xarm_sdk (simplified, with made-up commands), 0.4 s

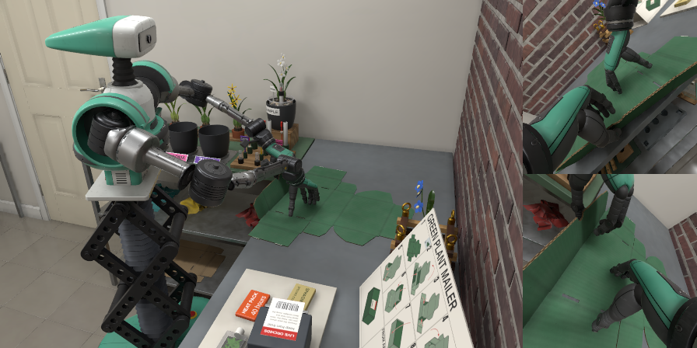R 537 7 872, -3 -8 -100, 57 82 -8, 96, tips 15 -13 123, 21 104 125, 5 105 126, -13 107 122, -28 103 103. L 497 140 911, 14 -11 -98, -80 58 -18, 29, tips 15 -19 124, 21 -62 125, 4 -63 125, -13 -58 122, -28 -64 110. Base. Camera 410 -1271 1650, 0 89 -45, 100 -2 -4
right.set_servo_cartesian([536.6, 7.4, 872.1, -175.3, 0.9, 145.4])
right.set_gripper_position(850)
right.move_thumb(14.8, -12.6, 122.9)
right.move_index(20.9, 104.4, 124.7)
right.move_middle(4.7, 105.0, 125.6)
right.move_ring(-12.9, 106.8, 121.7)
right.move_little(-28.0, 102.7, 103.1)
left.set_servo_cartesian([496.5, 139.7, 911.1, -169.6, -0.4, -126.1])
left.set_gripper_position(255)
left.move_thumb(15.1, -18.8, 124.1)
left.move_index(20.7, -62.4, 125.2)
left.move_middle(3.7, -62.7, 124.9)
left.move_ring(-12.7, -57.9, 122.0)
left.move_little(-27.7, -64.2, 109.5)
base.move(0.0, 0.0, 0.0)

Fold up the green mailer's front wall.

right.set_servo_cartesian([532.5, 3.2, 860.5, -172.5, 0.4, 145.6])
right.set_gripper_position(773)
right.move_thumb(14.8, -12.5, 122.9)
right.move_index(20.9, 105.4, 124.7)
right.move_middle(5.4, 96.0, 127.6)
right.move_ring(-12.8, 106.5, 121.6)
right.move_little(-27.7, 104.1, 102.2)
left.set_servo_cartesian([490.0, 142.3, 910.1, -166.6, -0.3, -128.1])
left.set_gripper_position(198)
left.move_thumb(15.1, -18.9, 124.0)
left.move_index(20.7, -54.9, 125.2)
left.move_middle(3.8, -56.2, 124.9)
left.move_ring(-12.7, -50.9, 122.1)
left.move_little(-27.8, -54.2, 109.6)
base.move(-0.1, 0.0, 0.0)
